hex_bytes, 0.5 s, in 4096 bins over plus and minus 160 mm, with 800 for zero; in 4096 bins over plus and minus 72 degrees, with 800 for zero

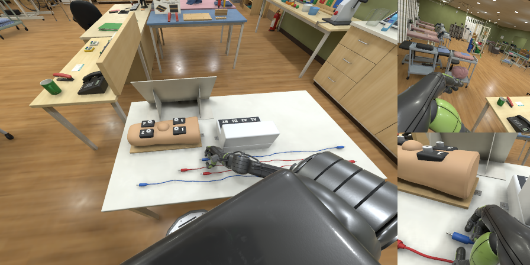R 35 652 313, -52 85 -5, -10 0 99, 18, tips 17 24 107, 17 70 108, 6 44 74, -10 40 67, -21 39 59. L -546 61 97, -22 54 81, 98 16 15, 96, tips 15 12 123, 21 -106 124, 4 -106 125, -13 -107 122, -28 -104 102. Base. Head -27 53. Camera 649, 0 80 60, 100 0 0

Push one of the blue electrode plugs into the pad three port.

8128007E5800800800BFF7F27CB7FF7F68207FA800800800800800800800800800802801805800800800000800800800800800800800800800800800800800800800800800800800800
